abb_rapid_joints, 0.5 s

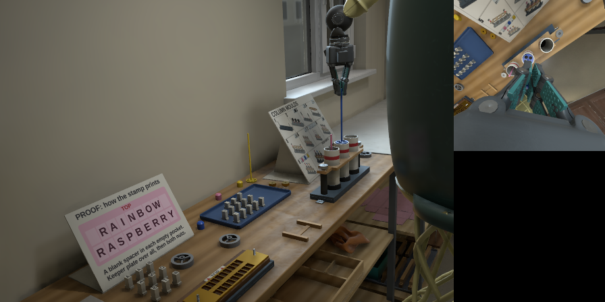R joints 143 46 15 112 117 53 -109, 663 -397 337, 0 0 -100, -61 -80 0, 5. Torso joints 802. Camera -252 756 558, 78 -56 -27, -60 -79 -8
MoveAbsJ [143.4,45.5,15.2,112.2,117.2,52.9,-109.3], vmax, fine, tool0;
g_MoveTo 4.6;
Set_torso [801.5];

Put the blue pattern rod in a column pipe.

MoveAbsJ [136.5,44.2,14.6,111.8,113.0,46.3,-106.4], vmax, fine, tool0;
g_MoveTo 0.0;
Set_torso [802.7];
